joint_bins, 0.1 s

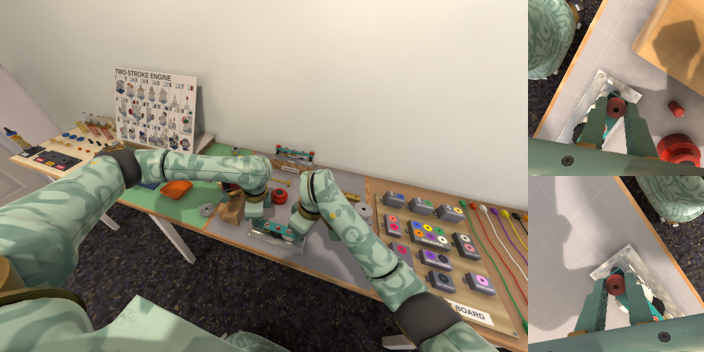R joints 48 1 -52 92 152 151 113, 436 6 59, -2 1 -100, -90 43 2, 21. L joints 76 39 -87 110 102 -103 32, 436 157 62, 0 0 -100, 94 33 0, 21. Torso joints 302. Base. Head 20 45. Camera 156 28 561, 66 24 -71, 34 -94 0

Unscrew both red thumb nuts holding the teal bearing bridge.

127 127 129 128 125 130 83 0 131 128 125 128 128 130 171 0 128 128 128 128 128 128
